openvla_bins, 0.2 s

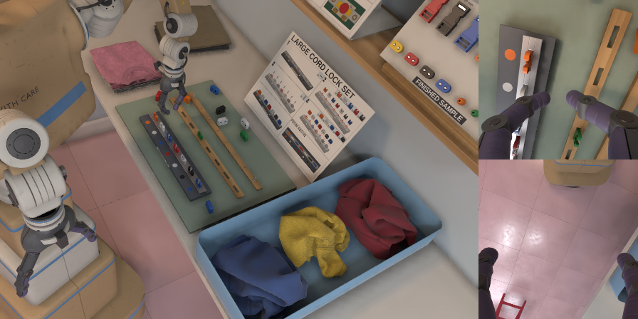R -325 184 849, -15 64 75, 63 -53 57, 126, tips 0 -74 146, 0 74 147. L -218 -164 1528, -14 66 73, 68 -48 56, 16, tips 0 17 146, 0 -16 146. Base. Camera 1153, 14 -64 -75

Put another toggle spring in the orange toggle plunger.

128 128 128 128 128 128 255 128 128 128 128 128 128 142 109 147 137 94 90 32 128 128 128 128 128 128 128 128 128
